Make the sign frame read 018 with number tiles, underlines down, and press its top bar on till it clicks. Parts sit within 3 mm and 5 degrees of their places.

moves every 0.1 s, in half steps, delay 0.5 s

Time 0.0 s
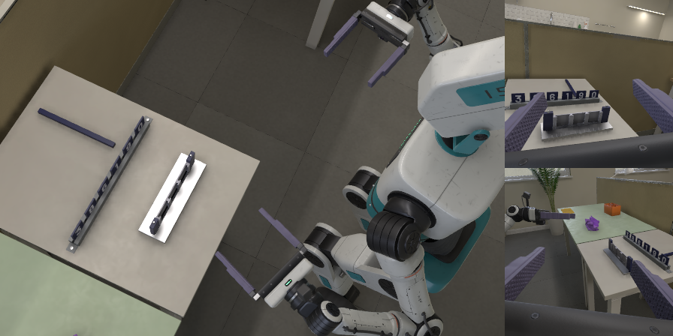C569 R591818437435522427430519568128e679863477 L526835337431508572568473568128e639864290

hold
B505500506
B516500520
B530501538
R494502501 L497502501 B542502552
B546502558
B543502555
B534502543
B520501525
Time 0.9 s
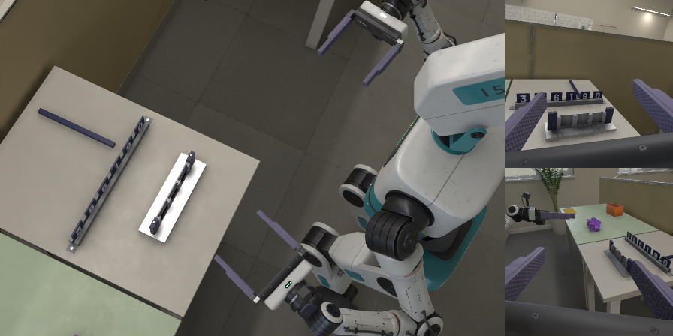C569 R585818437438522425427519566128e674864479 L524835335428507570566473570128e639864292

hold
R506498502 B499500501
L502498501 B500500501
B502500503
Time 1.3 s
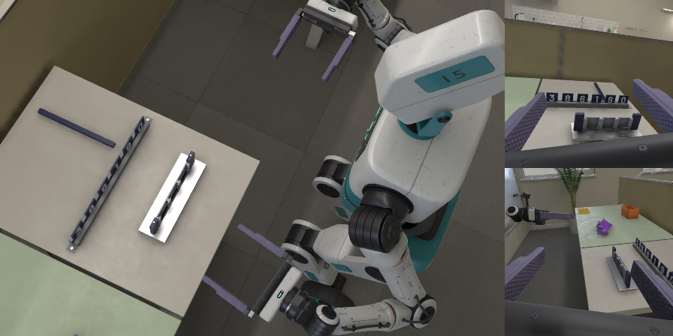C569 R558818435452522415417519552128e640863491 L516835324418508557553473580128e637864301

B504500504
B505500506
B506500507
B507500508
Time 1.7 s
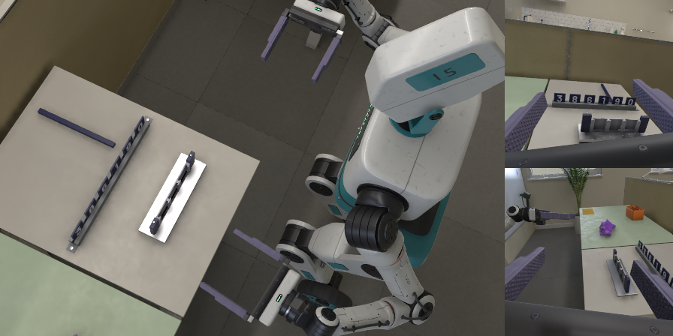C569 R554818434454522414415519550128e630863493 L515835322416508554551473582128e636864303

B507500509
B507500510
B508500510
B509500511
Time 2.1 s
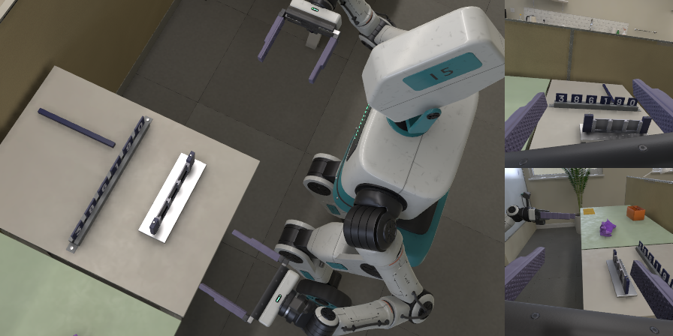C569 R552818434455522413415519549128e628863494 L514835321416508553549473583128e635864303

B510500512
B510500512
B510500512
B510500513
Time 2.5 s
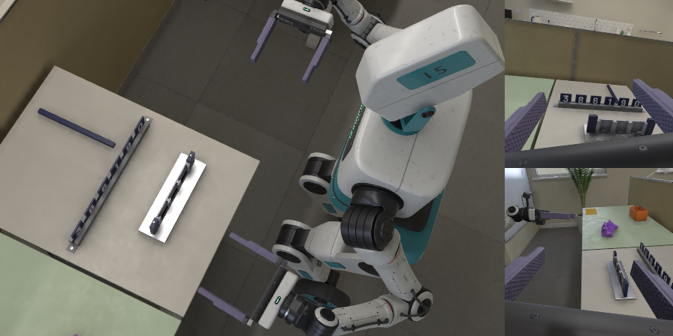C569 R547818433458522412414519546128e622863495 L513835319414508551547473584128e635864305

B510500514
B511500514
B511500513
B511501513
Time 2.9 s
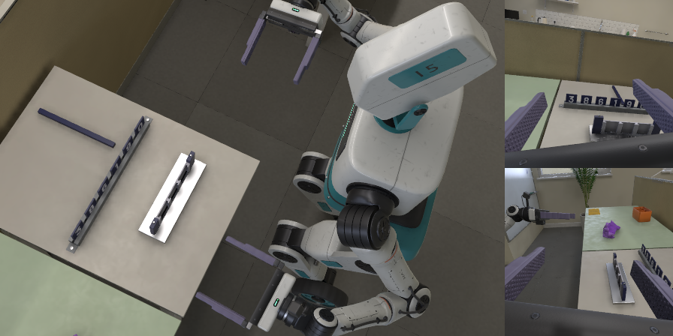C569 R542818431461522411412519543128e614863496 L511835317412508548544473585128e634864307

B510501513
B510500513
L500500500 B510500513
R500500500 B510500513
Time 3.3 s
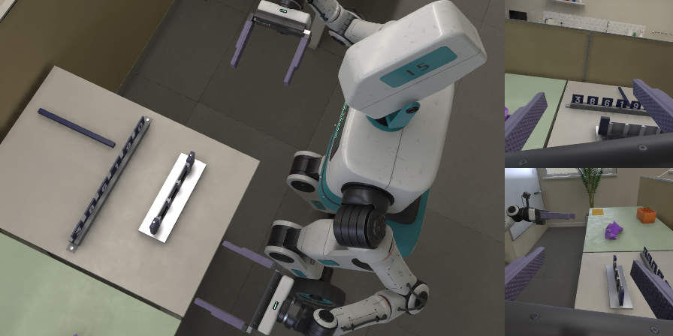C569 R536818429465522409410519540128e605863497 L510835314411508544541473587128e633864309

B509500512
B509500511
B508500510
B507500509
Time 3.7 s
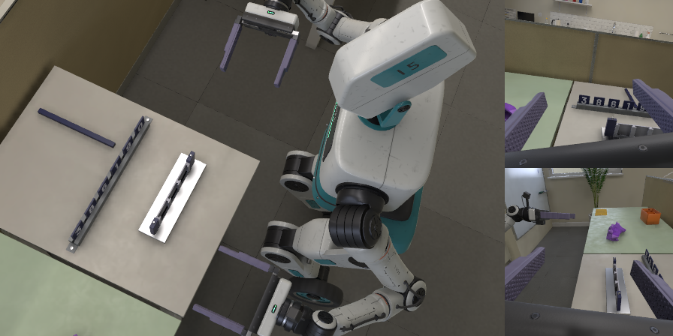C569 R530818427468522408409519536128e596863498 L509835311409508540537473589128e631864310

B507500508
B506500508
B505500507
B504500506
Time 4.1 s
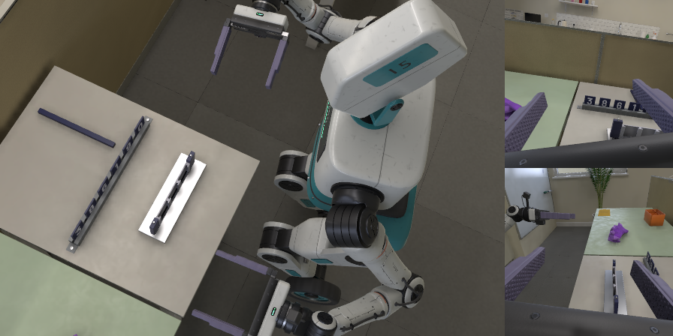C569 R524818425472522407407519533128e588863498 L508835308407508537534473590128e630864312

B504500504
B503500503
B502500502
hold
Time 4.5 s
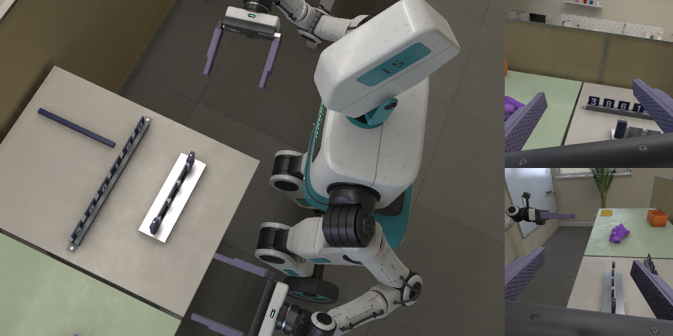C569 R521818424474522406407519530128e583863498 L507835306407508535532473591128e629864313

hold
hold
hold
hold
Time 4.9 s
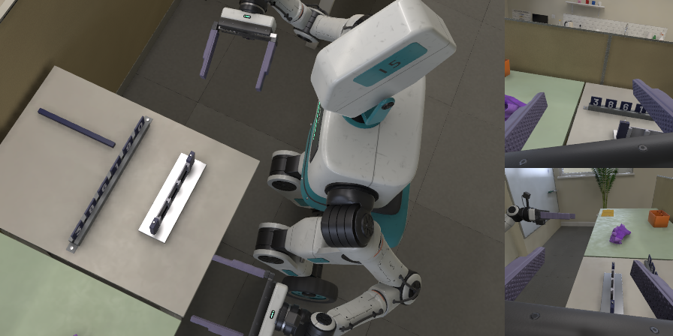C569 R519818423475522406406519529128e579863498 L506835305406508534530473591128e629864314

hold
hold
hold
hold
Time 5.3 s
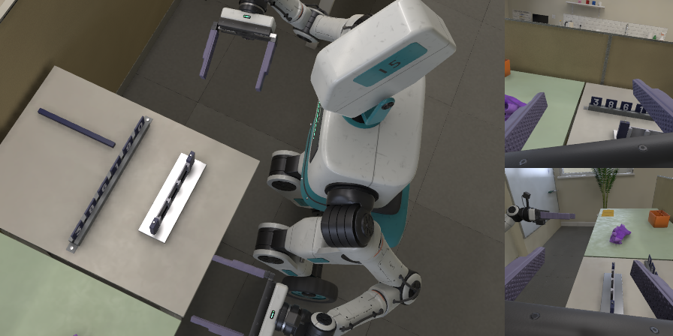C569 R519818423475522406406519529128e579863498 L506835305406508534530473591128e629864314

hold
hold
hold
hold
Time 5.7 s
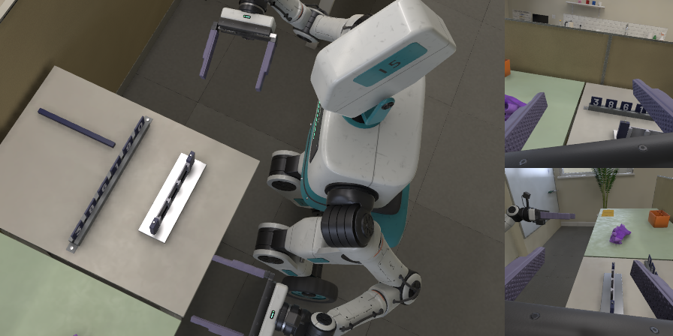C569 R519818423475522406406519529128e579863498 L506835305406508534530473591128e629864314

hold
hold
hold
hold
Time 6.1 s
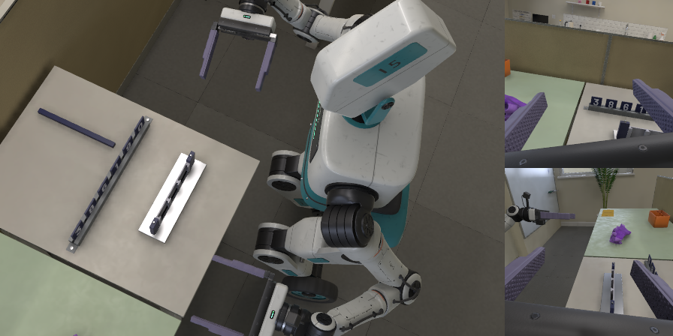C569 R519818423475522406406519529128e579863498 L506835305406508534530473591128e629864314

R486512500503500499460
R467526499507500500460
R445542496510502500460
R427554496514504500500
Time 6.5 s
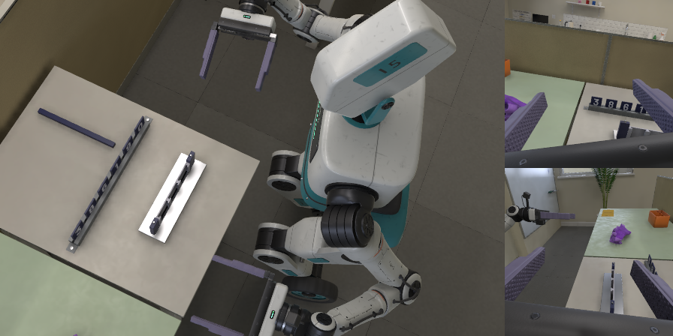C569 R519818423475522406406519529128e579863498 L506835305406508534530473591128e629864314

R417562497516504501500
R412566498517504500460
R410566496517504500460
R410566496519504501460e454488475
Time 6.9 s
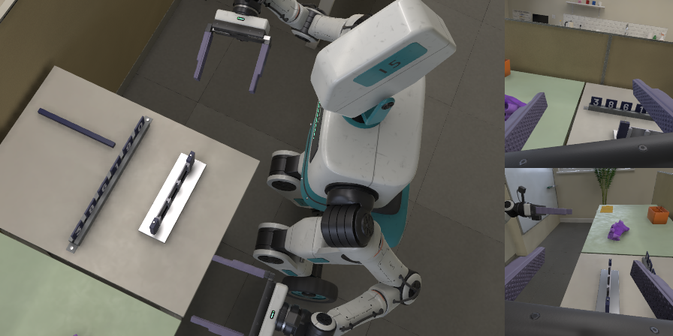C569 R514822423475525406406518530128e578863498 L506835305406508534530473591128e629864314

R409568498519504501476
R410568496519504501500
R409566498519506501500
R413566499519506501500
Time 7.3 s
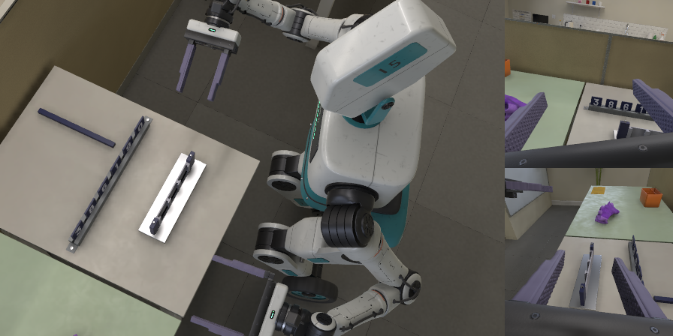C569 R496836422474536410407515533060e570861496 L506835305406508533530473591128e629864314

R427568501519504501500
R442570499519504501500
R460568502519506501500
R478564504520506502500
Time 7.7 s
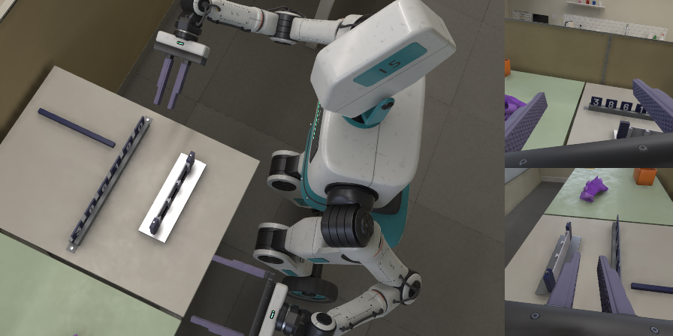C569 R476851421473548416407510536026e560857490 L506835305406508533530473591128e629864314

R489550505516504501500e501508491
R496536502512502501500
R499520502
hold
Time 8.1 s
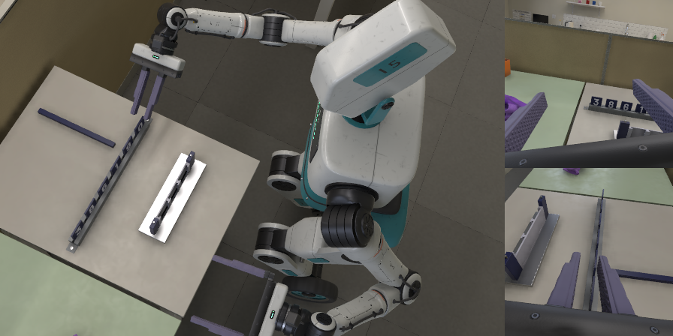C569 R462866420471558424408505539026e551853485 L506835305406508533530473591128e629864314

R500500500500502500500
R500500500
hold
R500502500
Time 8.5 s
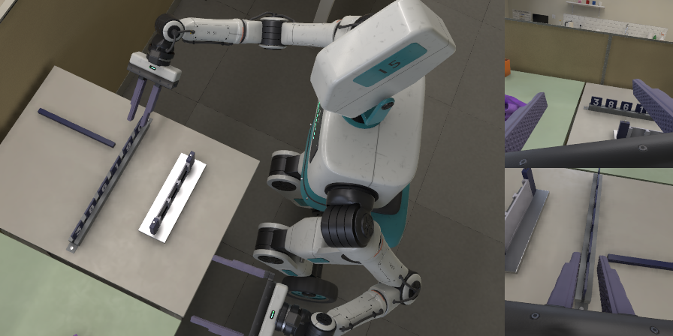C569 R460875421469566431409500541026e551853483 L506835305406508534530473591128e629864314

R500512500
R500524500
R500530500
R500528500
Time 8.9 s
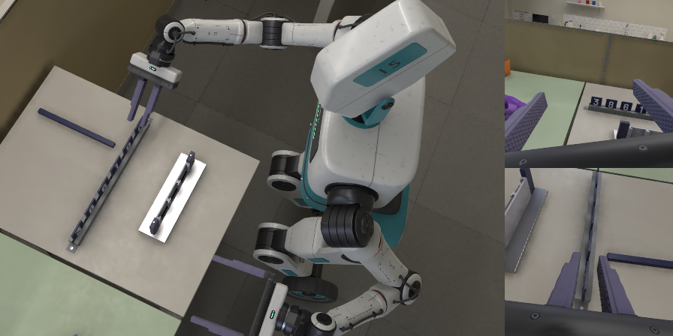C569 R460876421469566432409500542026e551854483 L506835305406508534530473591128e629864314

R500516500
hold
hold
R500500500500500500474
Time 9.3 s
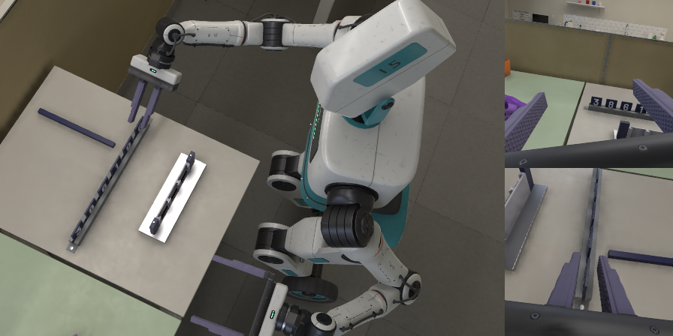C569 R460879421469566432409500542026e552854483 L506835305406508534530473591128e629864314

hold
hold
hold
hold
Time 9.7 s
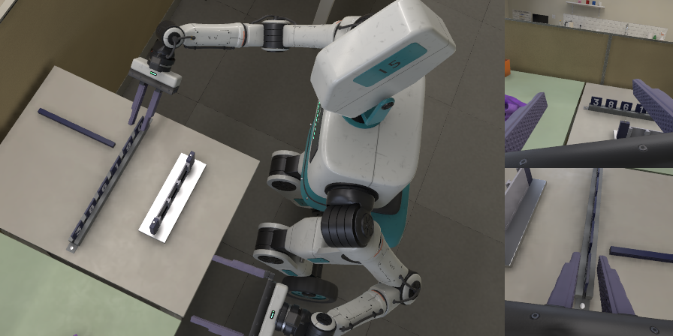C569 R460882421469566432409500542026e552856483 L506835305406508534530473591128e629864314

hold
hold
hold
R500482500
